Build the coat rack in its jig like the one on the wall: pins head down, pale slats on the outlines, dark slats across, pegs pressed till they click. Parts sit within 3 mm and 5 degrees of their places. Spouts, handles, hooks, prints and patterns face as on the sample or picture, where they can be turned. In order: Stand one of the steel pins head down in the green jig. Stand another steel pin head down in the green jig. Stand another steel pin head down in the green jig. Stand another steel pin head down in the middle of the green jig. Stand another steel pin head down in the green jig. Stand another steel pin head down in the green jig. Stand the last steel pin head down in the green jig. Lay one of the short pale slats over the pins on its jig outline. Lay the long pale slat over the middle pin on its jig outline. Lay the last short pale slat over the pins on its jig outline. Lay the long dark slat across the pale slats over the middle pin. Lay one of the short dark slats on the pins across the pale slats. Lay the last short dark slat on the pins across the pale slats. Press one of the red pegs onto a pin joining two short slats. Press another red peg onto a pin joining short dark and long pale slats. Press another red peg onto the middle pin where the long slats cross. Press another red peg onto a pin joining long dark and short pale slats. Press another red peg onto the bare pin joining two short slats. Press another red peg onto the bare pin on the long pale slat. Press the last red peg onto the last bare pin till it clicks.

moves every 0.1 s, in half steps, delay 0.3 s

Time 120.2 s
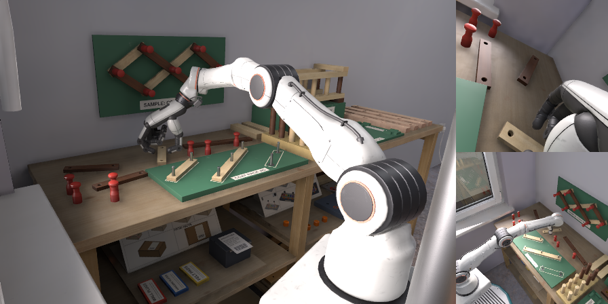C520 R444609535499600499402499483022t524536655i524597657m509562606r486557594l470555584e529533457

R501508498
hold
hold
Rt501505500i501495501
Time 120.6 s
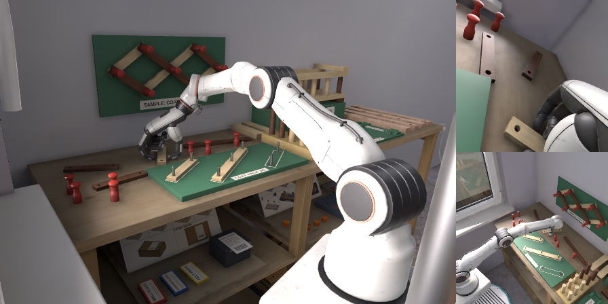C520 R444615534499600499402499483022t524536655i524596656m509562606r486557594l470555584e529534458

hold
Ri500495500
Rt500502500i500495500
Ri500495500
Rt500500499i501497499
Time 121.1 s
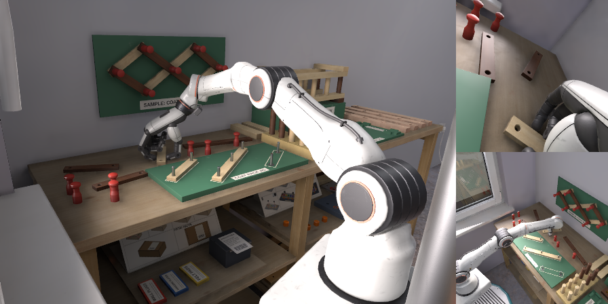C520 R444615534498600499402498483016t524540655i525592656m509562606r486557594l470555584e529534458

Rt501509496i502490496m500500496r499501497l501501497
Rt502518492i503483492m500499495r500500496l501501496
R503494499t502520492i503482491m500500495r500500496
R503480499t502522492i503480491m500500495r500500496l501501496
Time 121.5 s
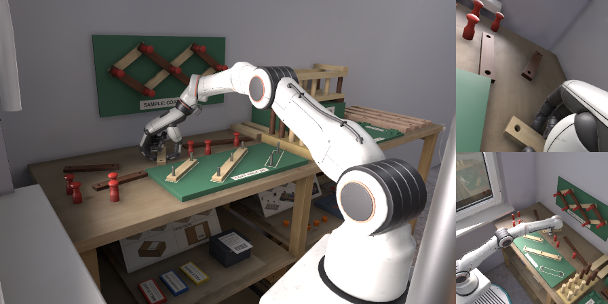C520 R444615534498600499401498483014t524541654i525590656m509562605r486557594l470555584e529534458

R515462497i504480491m500500496r500500496
R537448495500502500500t502522491m500500496r500501496l501501497
R557436495500506500500m500500496r500501496l500501497
R574430495500510500500i503479489m500500496r499501496l500501497
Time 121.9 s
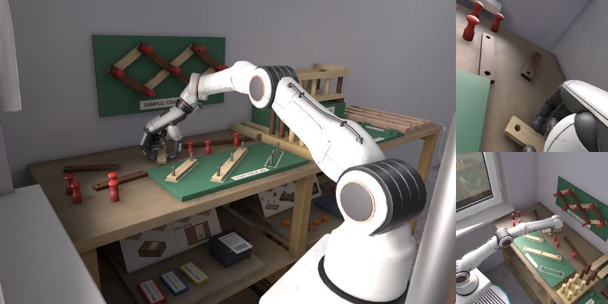C520 R444613535499600499402499483012t524542654i525589656m509562598r486557588l470557579e529534458

R583432493500512500500m500500496r499501496l500501497
R591446492498514499500
R598462492498516499500m500501497r500502497l500501498
R602480492498518499500
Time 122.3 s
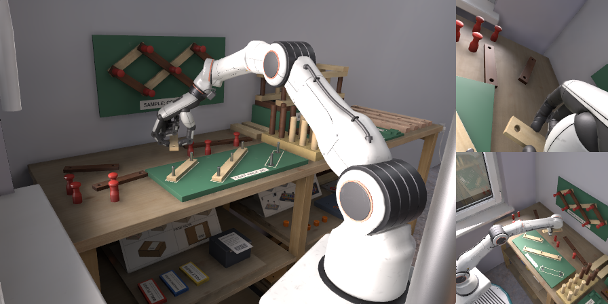C520 R458599534498600500401498488011t524543655i525589656m509562593r486558583l470558575e536520453

R608490490498518499500m500502498r500502498
R608496490499516497500
R609498491499516497500
R607498492499516497500
